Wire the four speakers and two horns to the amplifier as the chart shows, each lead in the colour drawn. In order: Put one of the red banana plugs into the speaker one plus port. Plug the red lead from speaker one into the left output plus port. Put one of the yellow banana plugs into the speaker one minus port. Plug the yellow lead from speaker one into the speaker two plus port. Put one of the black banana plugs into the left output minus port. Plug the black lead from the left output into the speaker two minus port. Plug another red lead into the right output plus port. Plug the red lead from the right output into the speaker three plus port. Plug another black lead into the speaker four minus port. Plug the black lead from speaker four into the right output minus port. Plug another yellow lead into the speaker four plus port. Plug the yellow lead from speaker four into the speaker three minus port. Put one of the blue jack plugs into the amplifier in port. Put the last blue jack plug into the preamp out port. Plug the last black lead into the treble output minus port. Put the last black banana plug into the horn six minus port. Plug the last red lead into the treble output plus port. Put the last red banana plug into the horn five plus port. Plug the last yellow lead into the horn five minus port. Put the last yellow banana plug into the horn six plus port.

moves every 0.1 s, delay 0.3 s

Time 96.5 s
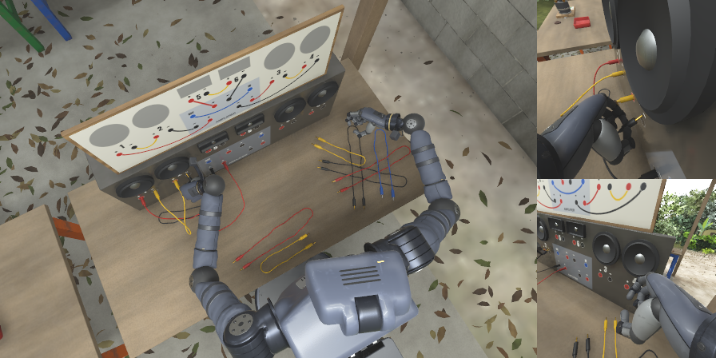C574 R576788385442581486439469573011t517529606i518565608m506543574r490540566l478540559e642769301 L424810340491584553586479547000t518464606i519444608m506454562r490457556l477459551e446781248

L502500495
L504500491
L506500489t502479486i505521483
L513502480498503501500t501483490i504518487m500500499r500499499l501499499
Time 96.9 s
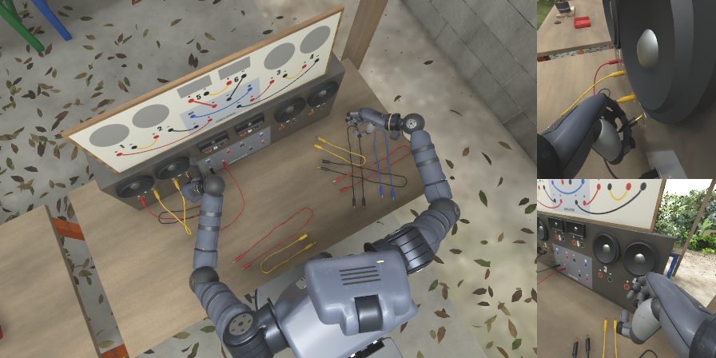C574 R576788385442581486439469573011t517529606i518565608m506543574r490540566l478540559e642769301 L425810339491584553586479547000t519464606i519444608m506454562r490457556l477459551e446782247

L521505469496509501500t501487493i503514490r500499498e494508471
L528511464494516502500t501490495i503512492r500499499e491507463
L531517466492521504500t501487493i503514490e491504463
L533523471491525506500t502485491i504516488m500500501r500500501e492502467
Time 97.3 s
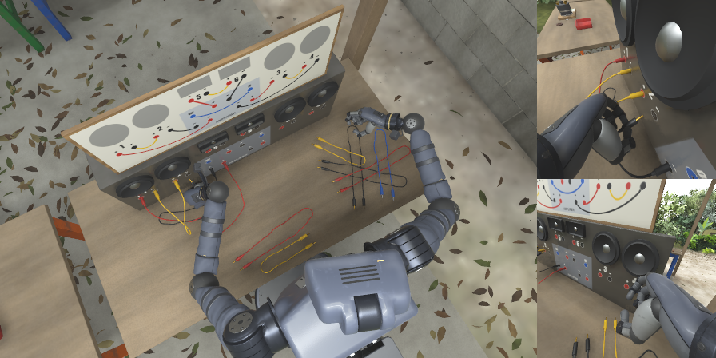C574 R576788386442581486439469573011t517529606i518565608m506543574r490540566l478540559e642769301 L431811331493585551588481543000t519464606i519444608m506454561r490456555l478458550e445785240

L533527476491526507500t501487493i503514490e492501472
L529528480492525507500t501490495i503512492
L524527485493523506500l500500501
L516523490495516505500
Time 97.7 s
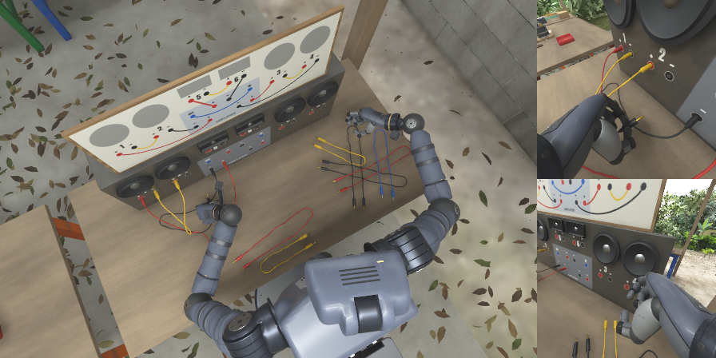C574 R575788385442581486439469573011t517529606i518565608m506543574r490540566l478540559e642769301 L445821317502591541599493511000t519465606i519444608m506455562r490456555l478458550e442786225

L508519495498507502500
L503511498
hold
L501501500
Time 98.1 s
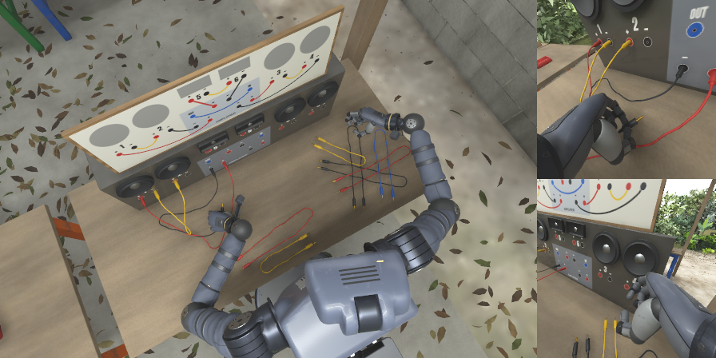C574 R576788385442581486439469573011t517529606i518565608m506543574r490540566l478540559e642769301 L452832312504594534599500488001t519465606i519444608m506455562r490456556l478458551e441786220

L500500500
hold
L499500500
L500503500
L500505500
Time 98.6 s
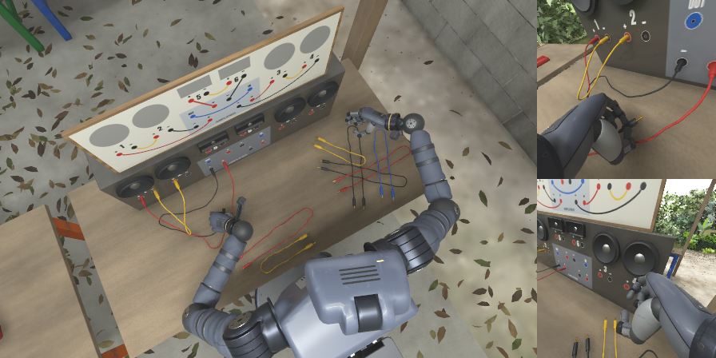C574 R576788385442581486439469573011t517529606i518565608m506543574r490540566l478540559e642769301 L453832312504594534599500488001t519465606i519444608m506455562r490456556l478458551e441786219

L500506500
L500505500
L500505500
L500505500
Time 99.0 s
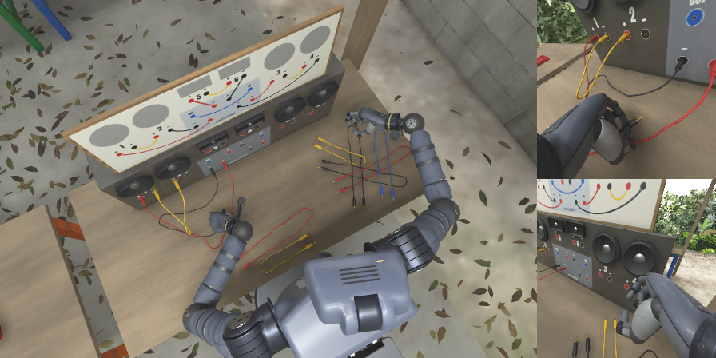C574 R576788385442581486439469573011t517529606i518565608m506543574r490540566l478540559e642769301 L452834312504594534599500488001t519465606i519444608m506455562r490456556l478458551e442787219

L500506500
L500506500t500490495r500501500e499499501
L500506500
L499505500
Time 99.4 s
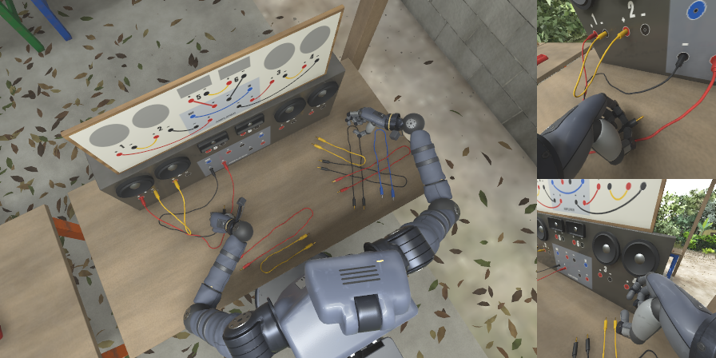C574 R576788385442581486439469573011t517529606i518565608m506543574r490540566l478540559e642769301 L453836312504594534599500488001t519465606i519444608m506455562r490456556l478458551e442787219

L500505500
L500505500
L500504499
Lt500487494i502512493
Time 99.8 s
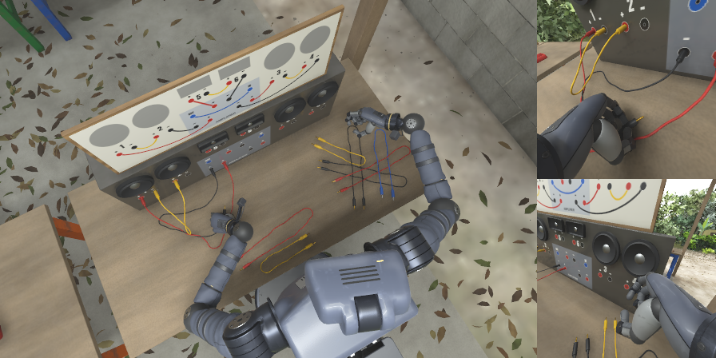C574 R576788385442581486439469573011t517529606i518565608m506543574r490540566l478540559e642769301 L452839312504594534599500488001t519465606i519444608m506455562r490457556l478458551e442787219

Lt500487493i503513492
Lt501484491i503516490
Lt502481489i502518488
Lt502483490i503517489m500501501l501501501
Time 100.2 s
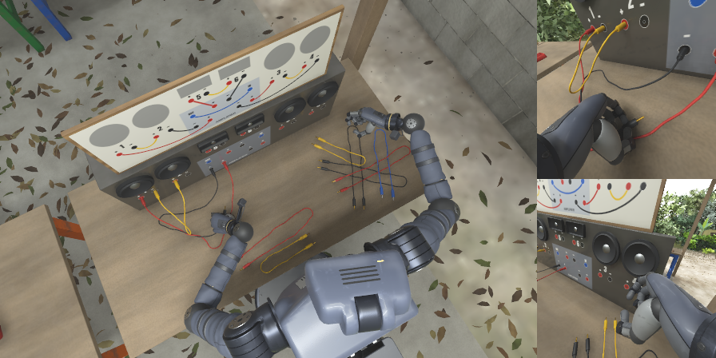C574 R576788385442581486439469573011t517529606i518565608m506543574r490540566l478540559e642769301 L453839312504594534599500488000t518465606i521444608m506454562r490457556l478458551e443787219

L500500500t501491495i502507494m500501505r500500503
Lt500502499i500495498m500502510r500502507l501503505
L500500500t499507502i498490500m500500508r500502506l501502507
Lt499508502i498490500m500500506
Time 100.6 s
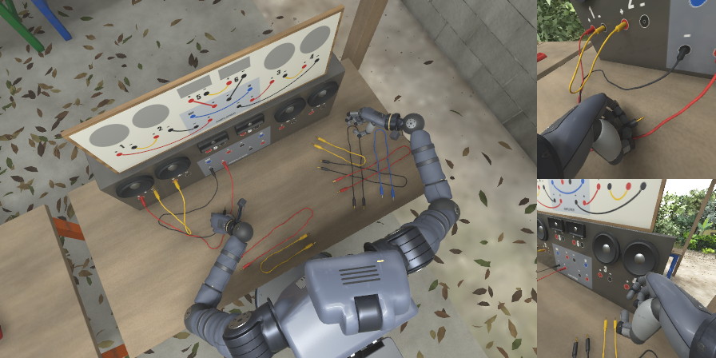C574 R576788385442581486439469573011t517529606i518565608m506543574r490540566l478540559e642769301 L453839312504594534599500488000t518465606i519444608m506456565r490457558l478459552e443787219

L500498500t499506501m500500504r500500502l500500504
L500496500i500498500m500500502r500500502
L500492500t500501499m500500501r500500502
L499486497t501500500i500501500r500500502
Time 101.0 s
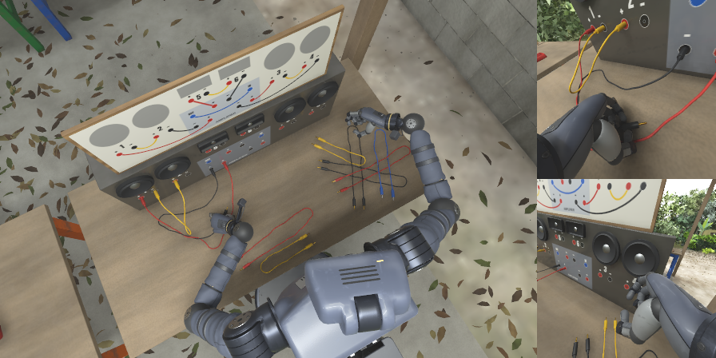C574 R575788385442581486439469573011t517529606i518565608m506543574r490540566l478540559e642769301 L453839312504594534599500488012t517472607i518434607m506456573r490459563l479461558e443787219

L498478491
L499478488t500499500r500501501
L500487493
hold
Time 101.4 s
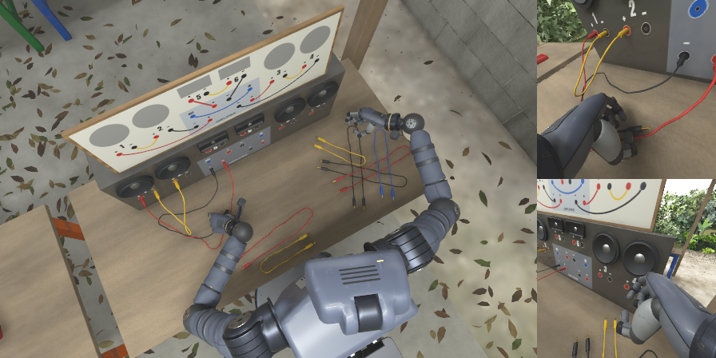C574 R576788385442581486439469573011t517529606i518565608m506543574r490540566l478540559e642769301 L452833310504594534599500488012t518472606i518434607m506456574r490459565l478461559e441786218

hold
hold
L500497500500503500500e493495500
L500493500499507500500
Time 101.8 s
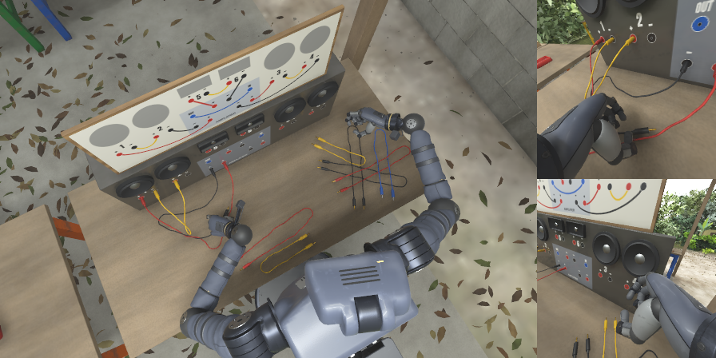C574 R576788385442581486439469573011t517529606i518565608m506543574r490540566l478540559e642769301 L452830309504594534599500488011t517472606i518434607m506456574r490460566l478461559e440785216

L500495501499513500500
L501501503499516500500
L500505502499513501500
L500507501500509500500
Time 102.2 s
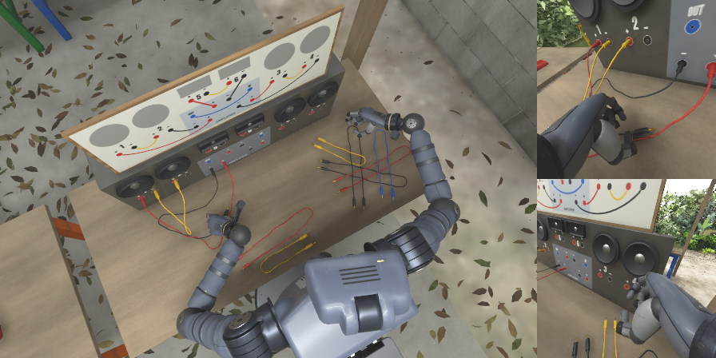C574 R576788385442581486439469573011t517529606i518565608m506543574r490540566l478540559e642769301 L452828309509594532597500474011t517472606i518434607m506456574r490460566l478461559e436783216

L500505500
L500502499500501500500
hold
hold
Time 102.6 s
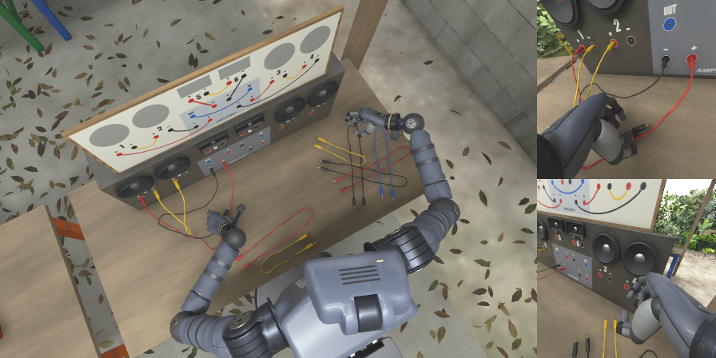C574 R576788385442581486439469573011t517529606i518565608m506543574r490540566l478540559e642769301 L453831310512594530593500464011t517472606i518434607m506456574r490460566l478461559e434780214

L501507504500502500500
L502515507500503500500
L503517507
L503515506500502500500
L501511503
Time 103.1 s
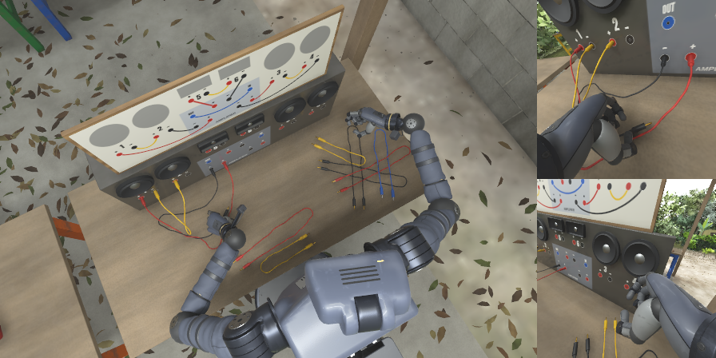C574 R576788385442581486439469573011t517529606i518565608m506543574r490540566l478540559e642769301 L453834311512595530592500462011t517472606i518434607m506456574r490460566l478461559e434781214

L500507501
L500504500
hold
hold
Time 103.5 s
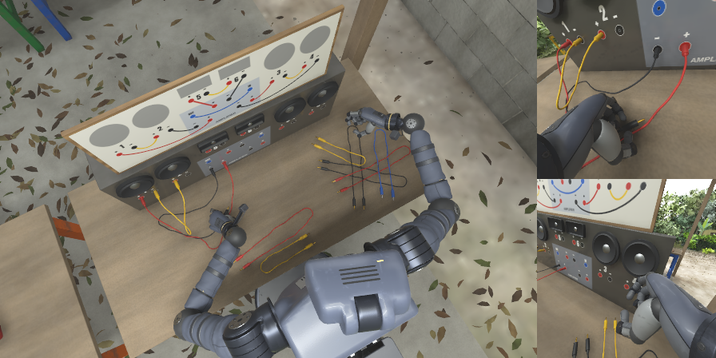C574 R576788385442581486439469573011t517529606i518565608m506543574r490540566l478540559e642769301 L454839313513595530592500460011t517472606i518434607m506456574r490460566l478461559e436783215

hold
Lt500496500i500505500
hold
Lt500496500
Li500505500
Lt500498500
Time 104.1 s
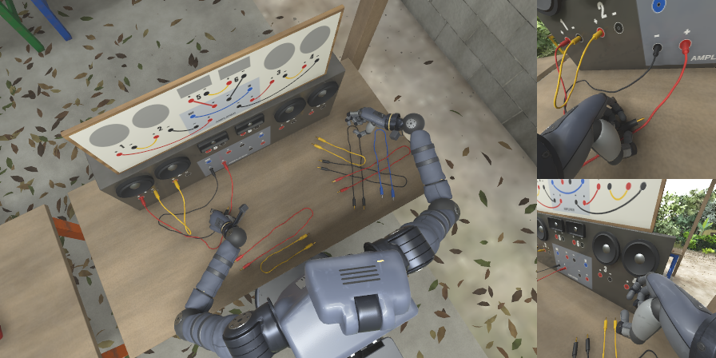C574 R576788385442581486439469573011t517529606i518565608m506543574r490540566l478540559e642769301 L454839313513595530592500460007t517469606i518438608m506456574r490460566l478461559e436783215

Lt500498500i500505500
Lt500497500i500505500
Lt500497500i500501500
Lt501492496i502509495m500500499r500500499l500500499
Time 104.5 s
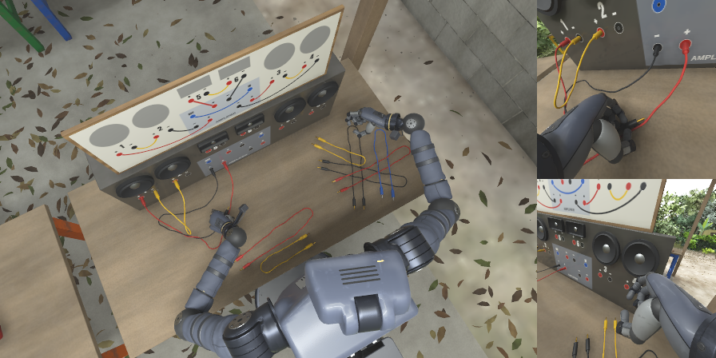C574 R576788385442581486439469573011t517529606i518565608m506543574r490540566l478540559e642769301 L454839313513595530592500460002t517466606i518442608m506456574r490460566l478461559e436783215

Lt502482489i504518488m500500497r500500497l500500497
L500501500t504475482i506524481l501500497
Lt503476483i505523482m500500497r500500497
Lt502480487i504520486m500500497r500500497l501499498
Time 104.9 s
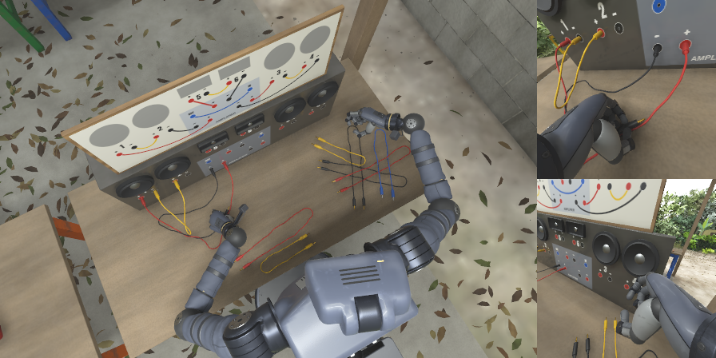C574 R576788385442581486439469573011t517529606i518565608m506543574r490540566l478540559e642769301 L454839313513595530592500460000t518465606i519443608m507456573r490460565l478461558e436783215

Lt502484490i504517489m500500497l501499498
Lt502486492i503515491m500500497r500500497l500500498
Lt502483490i504518489m500500497r500500497l500500498
Lt501487493i503514492m500500497l500500498
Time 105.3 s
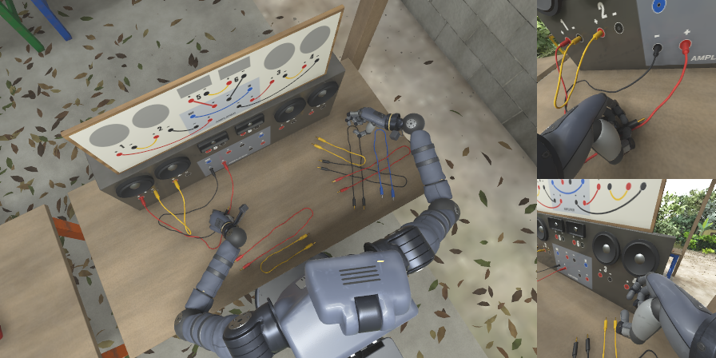C574 R576788385442581486439469573011t517529606i518565608m506543574r490540566l478540559e642769301 L454839312513595530592500460000t518464607i519443609m507456569r490460561l479460555e436783215

L500497500t502484490i504517488m500500497r500499497l500499498e497497502
L500491500500499500500m500500497l500499498
L498480500501494499500t501487493i503514491
L495470500502486499500m500499498r499499499l500499499
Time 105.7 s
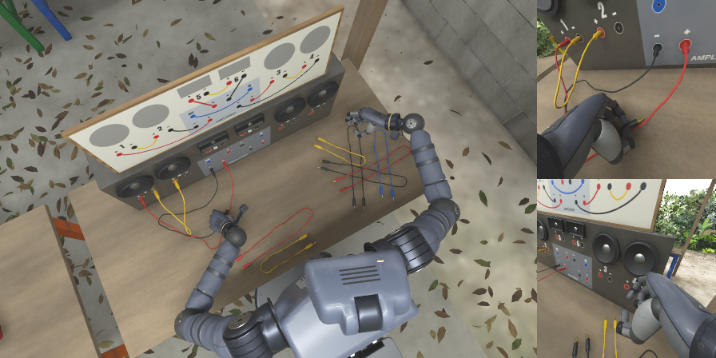C574 R576788385442581486439469573011t517529606i518565608m506543574r490540566l478540559e642769301 L454839312513595530592500460000t518464607i518443609m507456566r490460558l479460553e436782216

L491463502502478498500
L486460504503472498500t502484491i504516489r500498499e509506521
L479462509504469498500t502482489i504519487
L473468515504467499500t503480487i505521485
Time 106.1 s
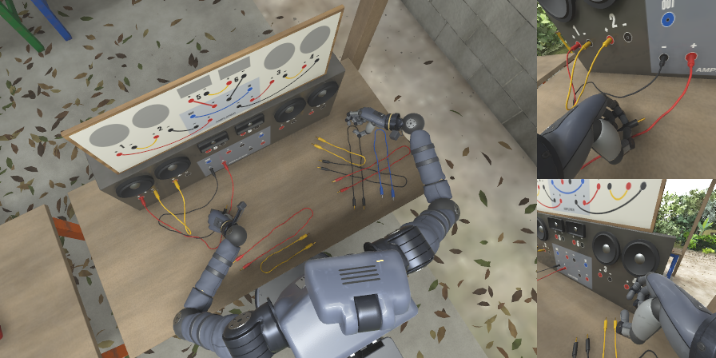C574 R576788385442581486439469573011t517529606i518565608m506543574r490540566l478540559e642769301 L451827313508594534598499478000t518464607i519444609m507455562r490459556l478458551e437783218

L469477522504467499500t503477485i505523483
L468485529504468500500t503475482i506524480r499499500e516498548
L469492534503473500500e513492548
L472498536502483500500
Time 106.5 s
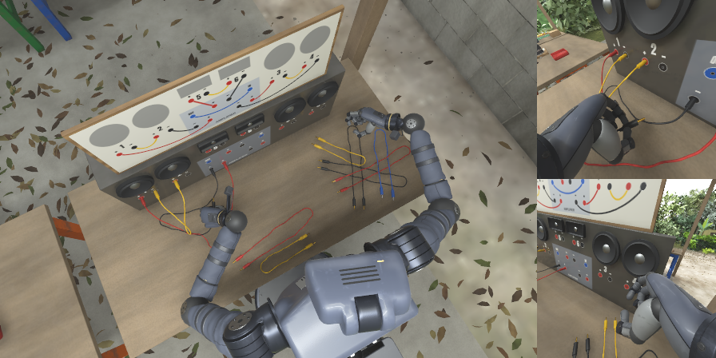C574 R575788385442581486439469573011t517529606i518565608m506543574r490540566l478540559e642769301 L440813319493591540597496525000t518464607i518444609m507455562r490457556l478458551e443786232

L479502531501491500500t503477484i505522482
L486503521t504475482i506524480
L493502511t504474481i506525479
L497501504t504476482i506524480
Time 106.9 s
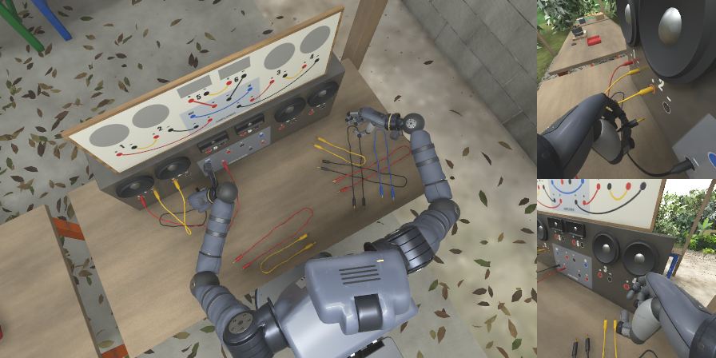C574 R576788386442581486439469573011t517529606i518565608m506543574r490540566l478540559e642769301 L429812332482590539586495551000t517464607i518444609m507455562r490457556l478458551e448782250

Lt503480486i505520484m500499499r500499499l500500499
Lt502484490i504517488m500499498r500499498l500499498
Lt501487492i503514491m500499499l500499499
Lr500501500
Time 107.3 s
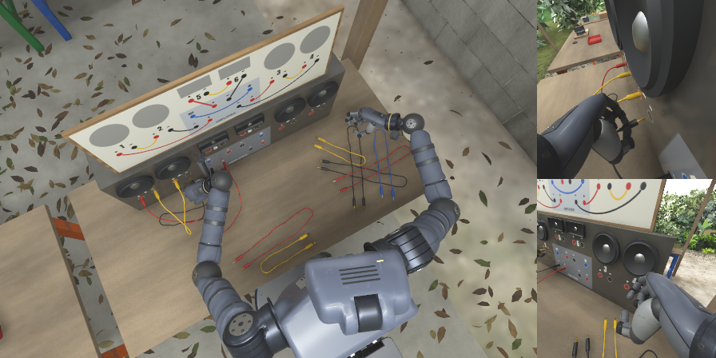C574 R576788385442581486439469573011t517529606i518565608m506543574r490540566l478540559e642769301 L426813337482590539585495552000t518464607i518444609m507455562r490457556l478458551e448780252

Lm500501501l500501501
hold
hold
hold
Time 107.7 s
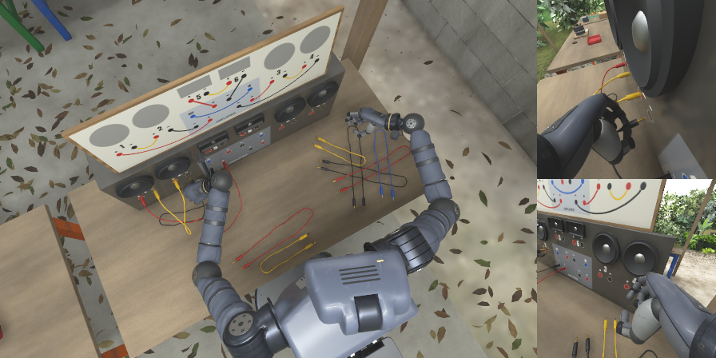C574 R576788385442581486439469573011t517529606i518565608m506543574r490540566l478540559e642769301 L426813336482590539585495552000t518464607i519444609m507454561r490457555l478457550e448781252

L500499500
L499498501500503500500
L498496502501506501500
L498497503
L498499504
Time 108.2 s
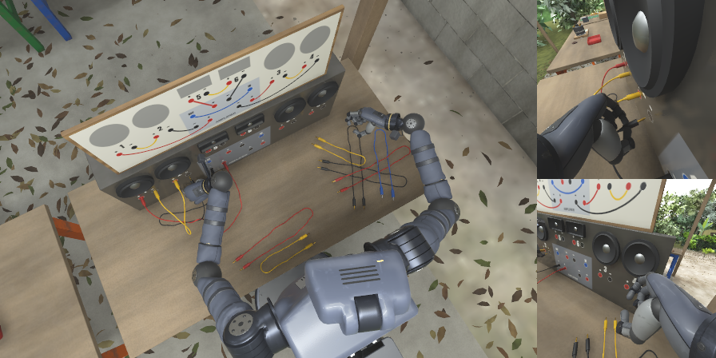C574 R576788385442581486439469573011t517529606i518565608m506543574r490540566l478540559e642769301 L426812337483590540587495549000t518465607i519444609m507455562r490457555l477458550e448780252

L497500505
L497499505501500500500
L498498504502500501500
L499496503504500502500
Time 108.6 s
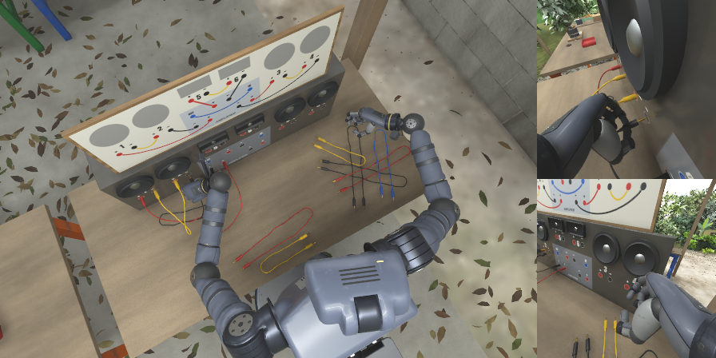C574 R576788385442581486439469573011t517529606i518565608m506543574r490540566l478540559e642769301 L425812339483590541588495547000t518465607i519444609m507455562r490457555l477458550e447780252

L499496503504500502500
Lt502485492i503515490m500500501r500500501
Lt503483490i504517488
Lt503480487i505519485
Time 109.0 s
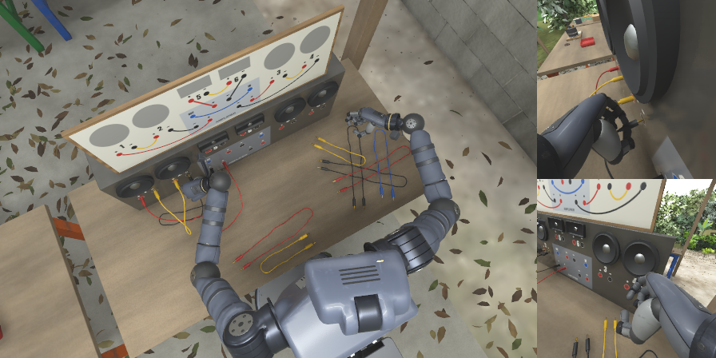C574 R575788385442581486439469573011t517529606i518565608m506543574r490540566l478540559e642769301 L424811340481587545588495547000t517464607i518444609m507455562r490457555l477458550e447780252

Lt503478485i505521483l501500500
L499498501501500501500t505473479i507526477
L499497503503499501500t505470475i508528473
L498497505504497502500t505469475i508529472
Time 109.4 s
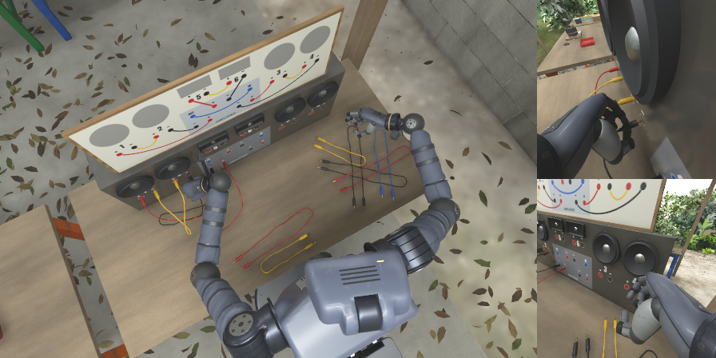C574 R576788385442581486439469573011t517529606i518565608m506543574r490540566l478540559e642769301 L424810340481587545588495547000t517464607i518444609m507455563r490457556l477458550e447780252

L498497507505495503500
L498498507504495503500
L497497508503496502500i509532471
L495497509502497501500
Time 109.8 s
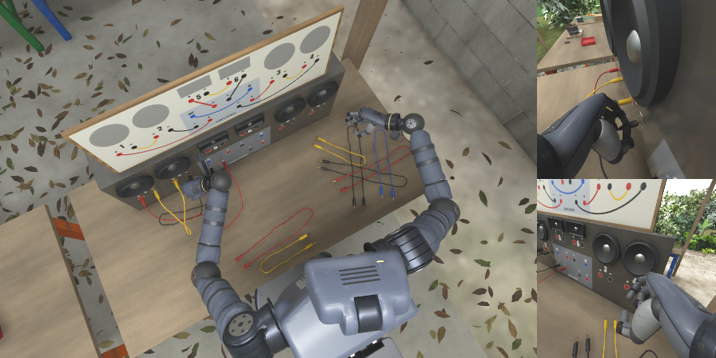C574 R576788385442581486439469573011t517529606i518565608m506543574r490540566l478540559e642769301 L424810342476584548586495551000t516462606i518442610m507455563r490457556l478458551e448780252

L495498510501498500500t508473477i509533470
L495499509500499500500e498494508
hold
Lt508473477i509533472
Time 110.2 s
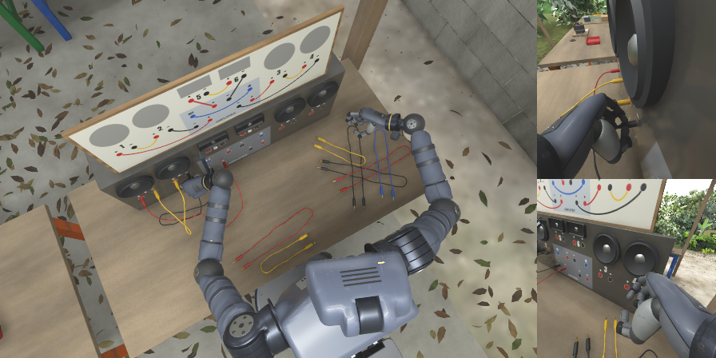C574 R576788385442581486439469573011t517529606i518565608m506543574r490540566l478540559e642769301 L423809343473583548584495555000t514461605i518440609m507455563r490457556l478458551e450780255

hold
hold
R498503499499502497500 L497499503500501500500t506479485i506526482
R497504496498504493500 L499499501500503500500t502493496i502509496
R495506491497505486500 L500500500500503500500t500501500i500499500
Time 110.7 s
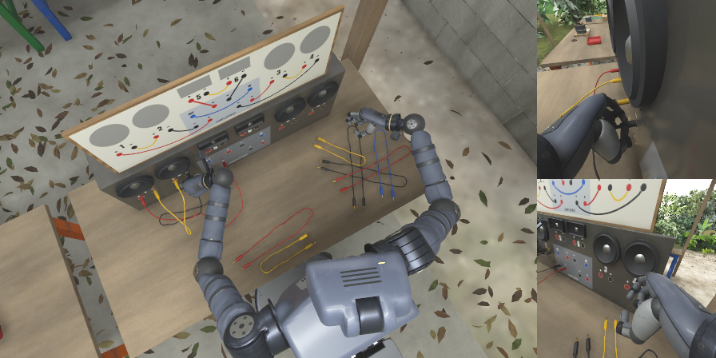C574 R576788385443581486439469573011t517529606i518565608m506543574r490540566l478540559e642769301 L423809343473583548584495555000t514461605i518440609m507455563r490457556l478458551e450779256

R494508486496506480500 L501500499500503500500t500502500i500497500
R493511482495506476500 L502500498t500503500i499496500
R492513478494505474500 L502500497500501500500t500506500i499496500
R492516473493504473500 L503496493t501509500i499494498m500501505r500502504l500501501
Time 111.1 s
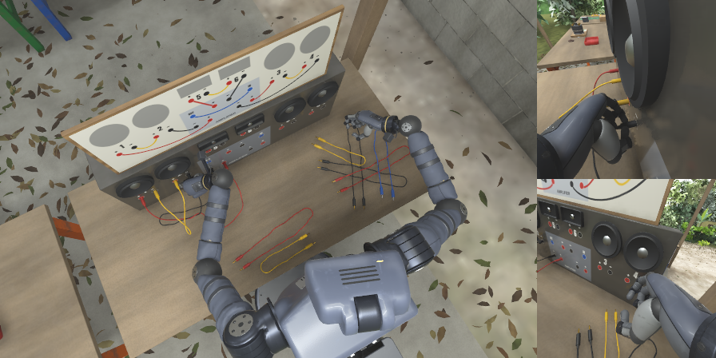C574 R574791380462591486440487579011t517529606i518565608m506543574r490540566l478540559e647763301 L423809343475583550586495551001t515462606i518438610m507455563r490457556l478458551e449780254

R494521469493504475500 L503489487500502500500t502507501m500502507r500501504l501502505
R500526464495505482500 L502481478500509500500i500499499m500502508r500502507l500501504
R505531461497505491500 L499475469499517499500t502502501i500502500m500500506l501501506
R509532462498505502500 L492473469500524495500t501501500m500499505r500501505e464493452
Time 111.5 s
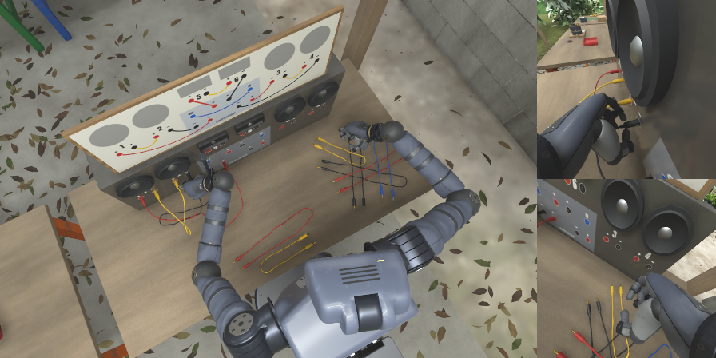C574 R573800368496597478446517582011t517529606i518565608m506543574r490540566l478540559e650754307 L425806339477583551587495548011t516471606i517432608m507457568r490459560l478460553e447781251

R511530467500506511500e519500458 L487474473501529490500r500500502l501501504e460484449
R513530471502506517500e518505446 L483477478500530487500r500500502l500500502
R515531473503506519500 L480480481498529486500
R517534474503506517500 L477482481497529488500l500500501
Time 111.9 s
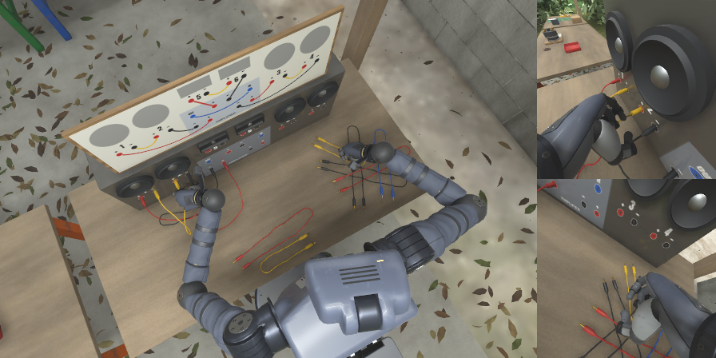C574 R576812354491597476451517586011t517529606i518565608m506543574r490540566l478540559e656754296 L423796328499584555597488519012t517472606i517434608m507456574r490460565l479461558e433778232

R515534476503506514500 L475484479498529491500
R509528484501504509500 L474487475499529497500
R504520491500502503500 L475491471501529503500
R501511497 L476496470505529509500
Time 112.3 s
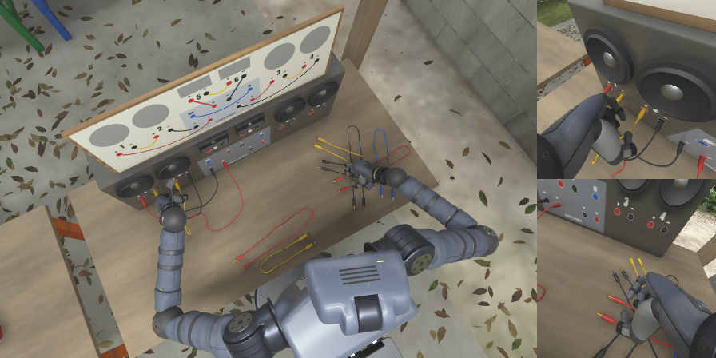C574 R582827342464592483458500591011t517529606i518565608m506543574r490540566l478540559e659757273 L413788318538582542592471473012t517472606i517434608m507456574r490460566l479461560e421767215

L479499469509527513500
L482501470512524514500
L485502472514522513500
L487503477514520511500
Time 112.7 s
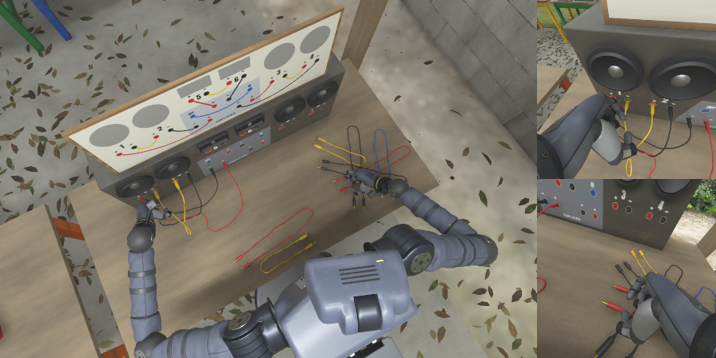C574 R582831341463591483458500591011t517529606i518565608m506543574r490540566l478540559e659758270 L403786304541585533576488436012t517472606i517434608m507456574r490460566l479461560e416755196

L489503482513518510500
L490503485512516508500
L491502486511515506500
L492502487510517504500
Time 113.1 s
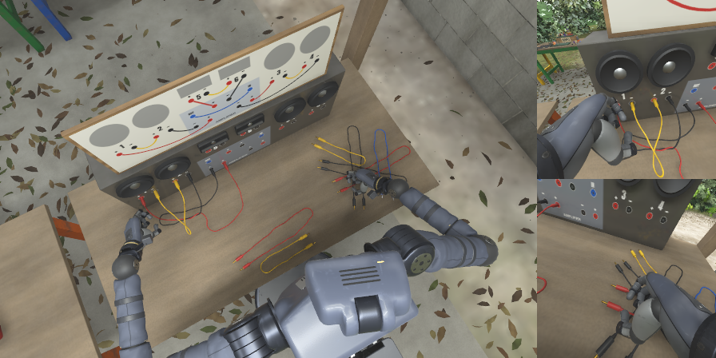C574 R582831341463591483458500591011t517529606i518565608m506543574r490540566l478540559e659758270 L398787295537585538555514417012t517472606i517434608m507456574r490460566l479461560e418747181

L493502489509518504500
L494501493507515503500
L496500496504510502500
L498500498501505501500
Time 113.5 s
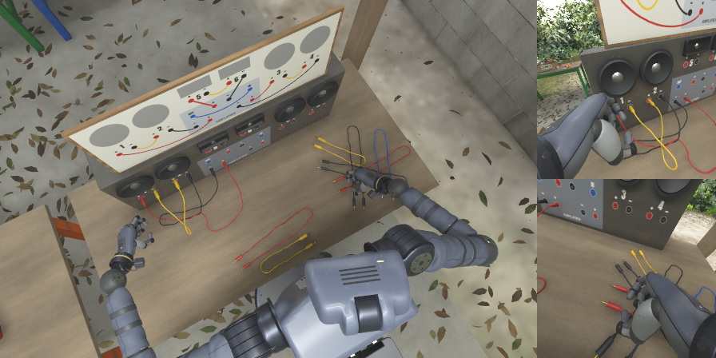C574 R582831341463591483458500591011t517529606i518565608m506543574r490540566l478540559e659758270 L394788290541581541533529410012t517472606i517434608m507456574r490460566l479461560e423757181

R500500500 L500500499500502500500
hold
hold
R495507498
